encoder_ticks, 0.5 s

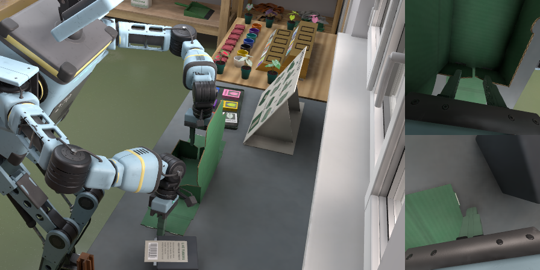R joints 114 41 -104 93 75 -84 58, 534 -283 14, 0 -26 -97, -5 -96 26, 0. L joints 118 26 -98 91 87 -81 -28, 541 109 80, 1 0 -100, -100 5 -1, 46. Torso joints 359. Base. Camera 862 -1342 1108, -18 81 -55, 96 26 8
3347,2510,859,3105,2907,1089,2713,0,3394,2343,936,3078,3041,1124,1733,46,359,0,0,2048

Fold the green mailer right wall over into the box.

3346,2482,864,3083,2908,1086,2702,0,3385,2340,932,3067,3040,1130,1724,47,358,0,0,2048
